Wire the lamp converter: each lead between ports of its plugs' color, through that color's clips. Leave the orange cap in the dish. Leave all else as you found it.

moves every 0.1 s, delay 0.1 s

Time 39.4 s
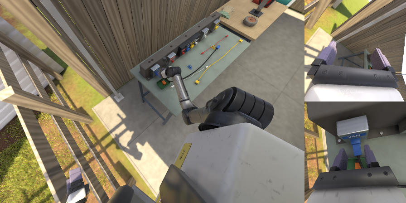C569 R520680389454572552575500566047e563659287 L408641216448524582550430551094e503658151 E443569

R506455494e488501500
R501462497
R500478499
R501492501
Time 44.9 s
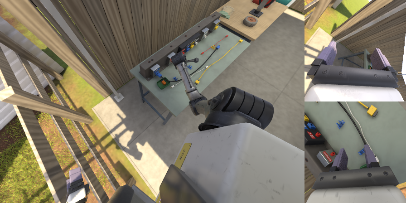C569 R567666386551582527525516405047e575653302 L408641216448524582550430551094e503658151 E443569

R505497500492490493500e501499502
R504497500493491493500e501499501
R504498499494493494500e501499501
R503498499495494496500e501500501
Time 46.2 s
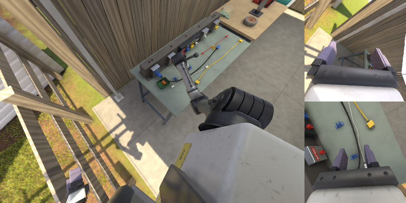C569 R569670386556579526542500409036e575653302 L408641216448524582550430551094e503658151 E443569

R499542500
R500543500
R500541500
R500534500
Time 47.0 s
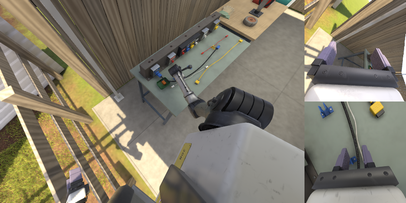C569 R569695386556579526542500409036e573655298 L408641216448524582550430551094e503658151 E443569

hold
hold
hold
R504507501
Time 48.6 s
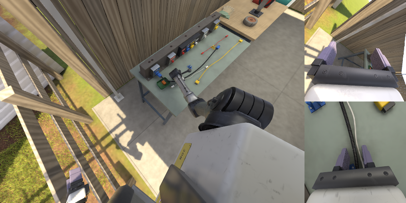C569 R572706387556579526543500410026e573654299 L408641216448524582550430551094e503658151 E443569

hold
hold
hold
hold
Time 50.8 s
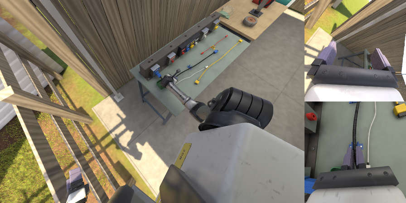C569 R552698384553561559574499433009e576656292 L408641216448524582550430551094e503658151 E443569

R497503500
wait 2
R497500501
hold
R497500501500501501500
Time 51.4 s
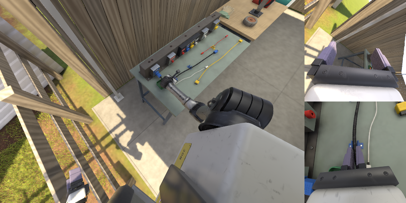C569 R552699384553561559574499433009e575656292 L408641216448524582550430551094e503658151 E443569

R496502501499504502500
R495505502497505504500
R495509503493504508500
R497512502490503511500
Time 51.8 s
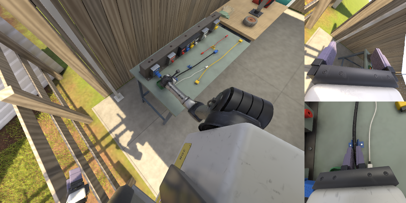C569 R552701384553567553571500430009e573656294 L408641216448524582550430551094e503658151 E443569

R499513502489502511500
R498511502491501510500
R498508501
hold
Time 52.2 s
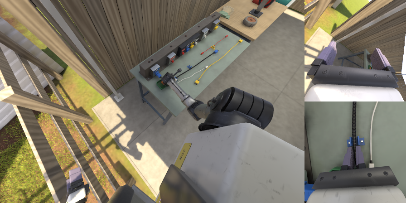C569 R552704385544579544570500429009e572656295 L408641216448524582550430551094e503658151 E443569

hold
R497503500500501500525
hold
hold
hold
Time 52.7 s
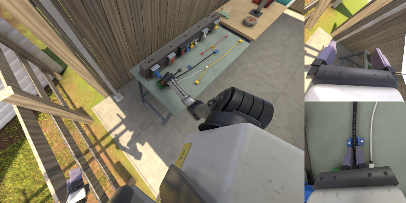C569 R552705385544579543570500429009e572656296 L408641216448524582550430551094e503658151 E443569

hold
hold
hold
R499500500
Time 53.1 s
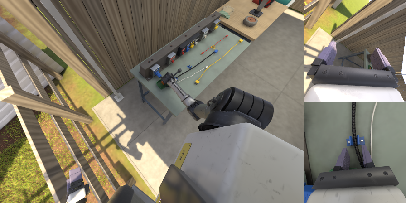C569 R552705385544578543570500428034e572656296 L408641216448524582550430551094e503658151 E443569

hold
hold
R497490499
R497479499e501500497
R501471501e503499499
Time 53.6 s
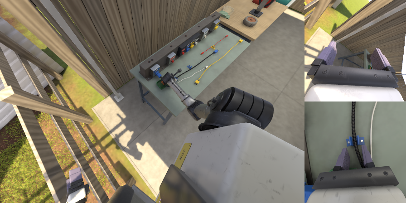C569 R551703385544578543570500428034e573656295 L408641216448524582550430551094e503658151 E443569

R507469506500501500500e506498503
R518471514501502499500
R529476522502504498500
R540485529503505497500
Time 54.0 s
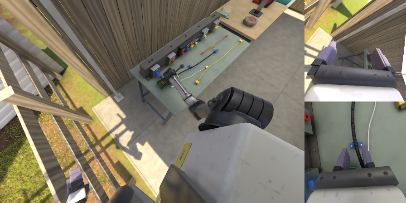C569 R556691388546578543569500427034e577654298 L408641216448524582550430551094e503658151 E443569

R546492534503505497500
R549497536503505496500
R548499535503505496503e509487523
R545505532503505497500
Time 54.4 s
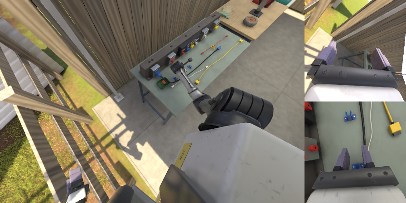C569 R575688402553573543563500423034e582649307 L408641216448524582550430551094e503658151 E443569

R542510529503504497500
R533514523502503497500
R524515517501502498503
R512514509501501499500
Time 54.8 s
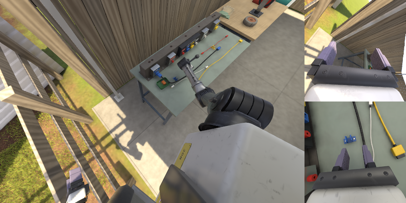C569 R592693413558570542559500419037e583644316 L408641216448524582550430551094e503658151 E443569

R505511504501501500500
R501507501
hold
R500500500
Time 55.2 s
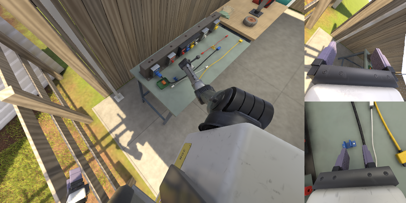C569 R593696414558569542558500419037e582644317 L408641216448524582550430551094e503658151 E443569

hold
hold
hold
R504497491
R507494482500499500500
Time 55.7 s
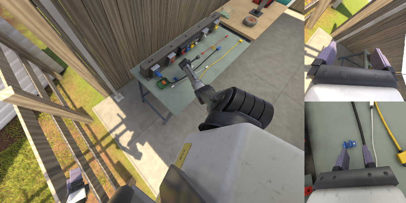C569 R594696413558569542558500419037e583644316 L408641216448524582550430551094e504658151 E443569

R508497479
R506500485
R503503493
R501505497
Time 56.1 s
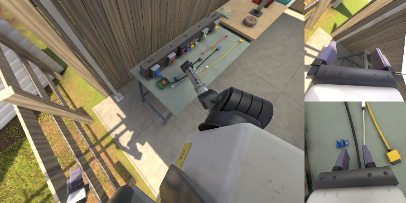C569 R596696407558570543559500419037e588646309 L408641216448524582550430551094e503658151 E443569

hold
hold
R500500501
hold
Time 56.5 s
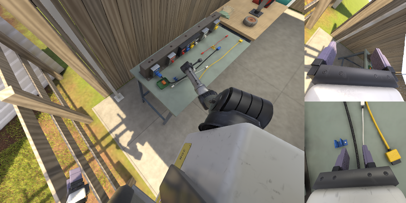C569 R596697407558569543559500419037e588646309 L408641216448524582550430551094e503658151 E443569

R501502500
R502507502499499499500
R504514504499498499500
R505518504500497500500
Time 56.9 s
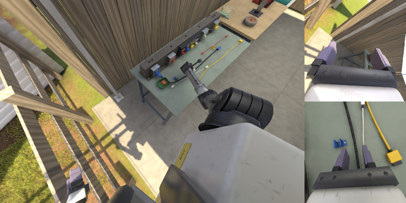C569 R597701408558569543560499420037e587646311 L408641216448524582550430551094e503658151 E443569

R505519503
R503516502500499500500
R501512502
R501507501
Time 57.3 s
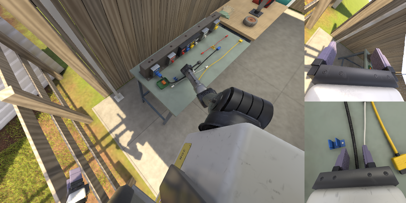C569 R598706409557569544561499421037e585645313 L408641216448524582550430551094e503658151 E443569

hold
R501503499500500500463
hold
hold
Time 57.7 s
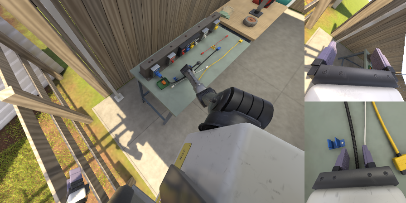C569 R599706408558569543561498421033e585645313 L408641216448524582550430551094e503658151 E443569

R500503500
hold
hold
hold
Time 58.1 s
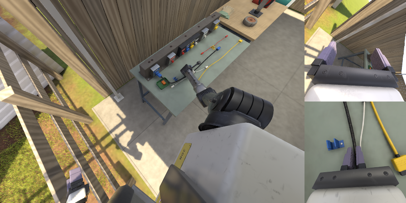C569 R599706408558569543561498421009e585645313 L408641216448524582550430551094e503658151 E443569

hold
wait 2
R496496502502499501500
R494489506502498500500e500502498
R491485513504495496500e497500502
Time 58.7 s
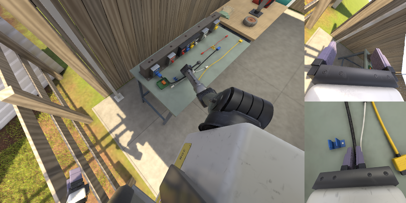C569 R598703410557568546563499422009e585645313 L408640216448524582550430551094e503657151 E443569

R487484519506493493500
R485488521507492493500
R485493520507492494500
R490498514505494495500
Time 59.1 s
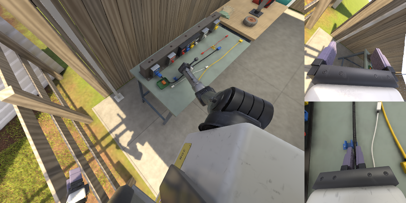C569 R593699417558559557570500429009e583644316 L408641216448524582550430551094e503658151 E443569

R494500508
hold
hold
hold
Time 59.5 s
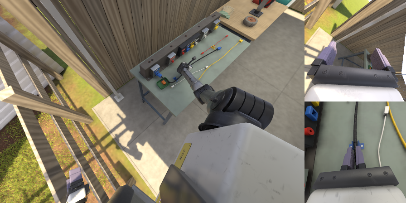C569 R591699419558556559572499430009e581644318 L408641216448524582550430551094e503658151 E443569

R500502501500503500500
R499505502498505502500
R499509503496505504500
R500512502494503506500
R501514500493501508500
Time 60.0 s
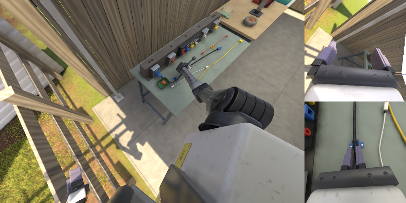C569 R591702420559561554568499426009e577642322 L408641216448524582550430551094e503658151 E443569

R501513501493500508500
R501508500
R500503500
hold
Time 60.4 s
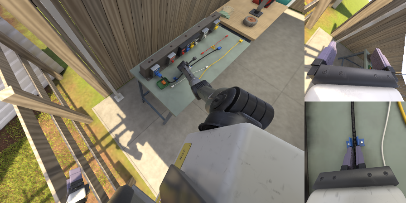C569 R591706420554569549567499426009e576641324 L408641216448524582550430551094e503658151 E443569

hold
R499501500499500501525
hold
R500501500500500500500
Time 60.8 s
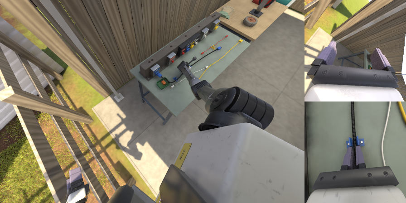C569 R591706420553570548568499426009e576641324 L408641216448524582550430551094e503658151 E443569

hold
hold
hold
R500500500
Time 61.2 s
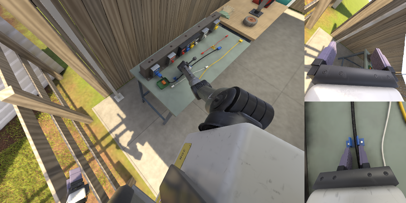C569 R591707420553569548568499426034e576641324 L408641216448524582550430551094e503658151 E443569

hold
hold
hold
R499490499
R498479497
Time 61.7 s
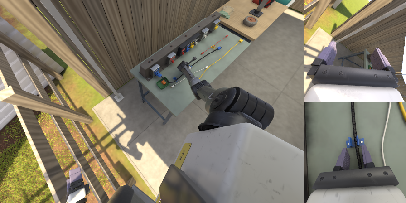C569 R591705420553569548568499426034e577641323 L408641216448524582550430551094e503658151 E443569

R501469493
R506465487
R515463480e530506473
R523463473e533505469
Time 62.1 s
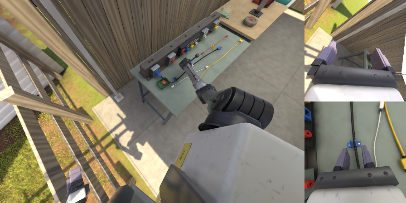C569 R593691415553569549568500426034e587643315 L408641216448524582550430551094e503658151 E443569

R528463470
R528461470
R522456477
R515452485
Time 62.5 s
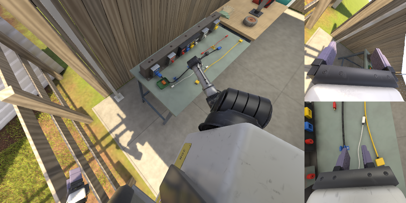C569 R604672403553569549568499427034e601643302 L408641216448524582550430551094e503658151 E443569

R508447493e516491499
R503444498e510490507
R500448501e508490511
R500456501e507490512
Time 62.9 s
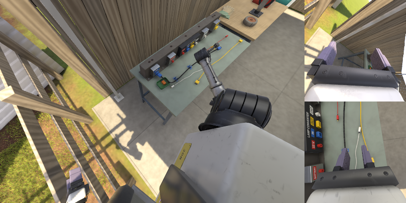C569 R605651402553569549568500426034e607639304 L408641216448524582550430551094e503658151 E443569

R500474500
hold
R500500500
hold
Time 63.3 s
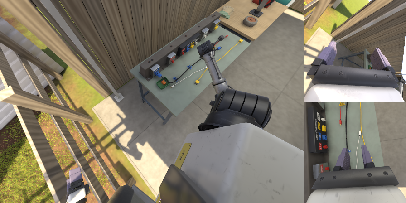C569 R605646401553569548568499426034e608637306 L408640216448524582550430551094e503658151 E443569

hold
hold
B500498500
B498493502
B496486504
